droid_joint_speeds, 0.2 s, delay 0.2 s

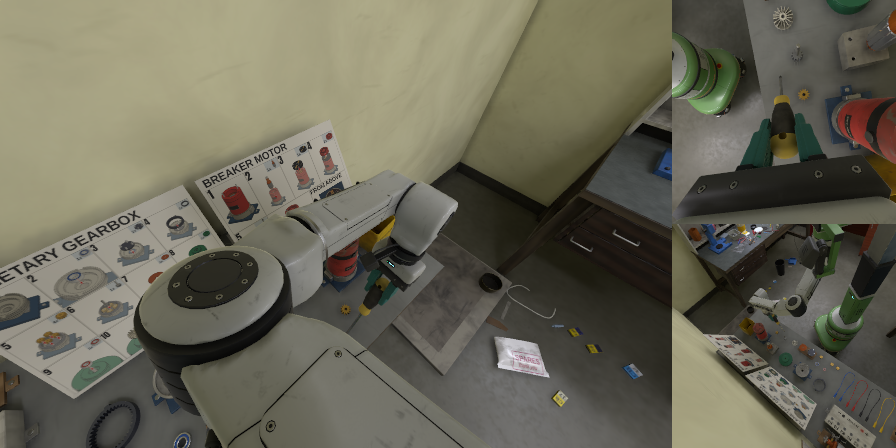R joints -52 79 109 97 -75 -93 5, 718 73 138, -20 28 -94, 82 58 0, 31. Torso joints 587. Base. Head -6 52. Camera 517 187 651, 61 -6 -79, -10 -99 0

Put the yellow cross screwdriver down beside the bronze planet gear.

[-0.01, -0.32, -0.01, -0.21, 0.24, 0.43, 0.11, 0.72, 0.001, 0.000, 0.000, 0.00, 0.00, 0.00]
